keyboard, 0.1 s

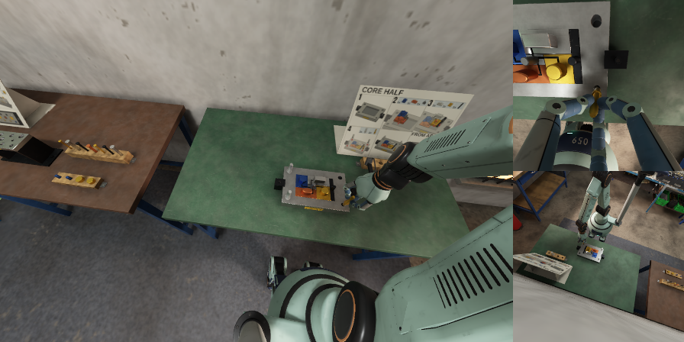R 345 581 215, -5 100 2, 78 5 -62, 4, tips 0 -16 147, 5 3 145, -7 5 145. Base. Camera 1506, 0 87 50, 100 0 0

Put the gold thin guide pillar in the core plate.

> f2 j1 x1
